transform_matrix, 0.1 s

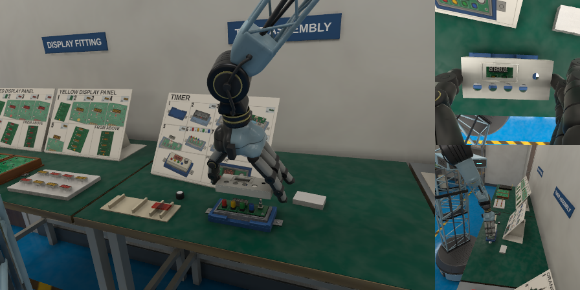R 457 84 884, 22 18 -96, 62 -79 0, 133, tips 0 -80 176, 30 103 174, 0 76 179, -30 95 176. Base. Camera 86 -453 1216, 46 82 -34, 86 -50 -5
matrix: 0.753 0.619 0.224 0.457 0.593 -0.785 0.176 0.084 0.285 0.001 -0.958 0.884; gripper: 0.133; thumb: 0.000 -0.080 0.176; index: 0.030 0.103 0.174; middle: 0.000 0.076 0.179; ring: -0.030 0.095 0.176
base: 0.000 0.000 0.000

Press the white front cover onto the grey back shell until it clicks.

matrix: 0.753 0.620 0.222 0.451 0.594 -0.785 0.178 0.087 0.284 -0.002 -0.959 0.855; gripper: 0.119; thumb: 0.000 -0.072 0.179; index: 0.030 0.108 0.170; middle: 0.000 0.064 0.181
